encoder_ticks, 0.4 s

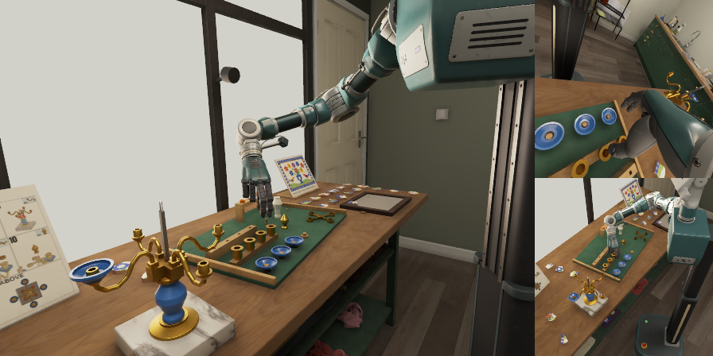R joints 39 58 -60 94 101 -74 -90, 414 -208 167, 1 -1 -100, -38 92 -1, 73, tips 15 3 124, 24 91 125, 6 90 125, -10 40 66, -21 39 59. Torso joints 891. Base. Camera 248 553 399, 19 -96 -19, -98 -18 -4
2494,2705,1365,3119,3195,1211,1026,73,15,3,124,24,91,125,6,90,125,-10,40,66,-21,39,59,891,0,0,2048

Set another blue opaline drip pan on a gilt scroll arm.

2424,2763,1347,3071,3213,1180,778,73,15,3,124,24,90,125,6,91,125,-10,40,66,-21,39,59,891,0,0,2048
